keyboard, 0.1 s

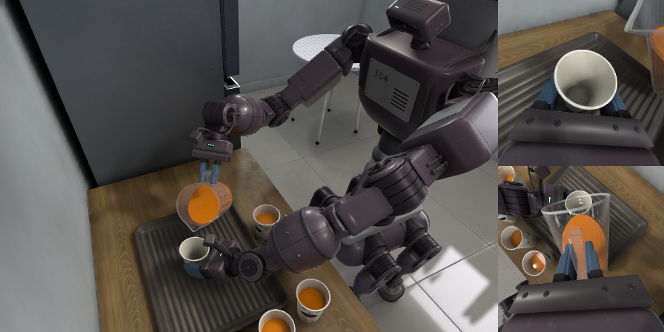R -106 579 622, -15 74 -66, -98 -1 20, 17. L -132 723 475, -87 35 33, 36 0 93, 62. Camera 777, 0 65 76, 100 0 0

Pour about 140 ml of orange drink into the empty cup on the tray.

R> x17 L> x1
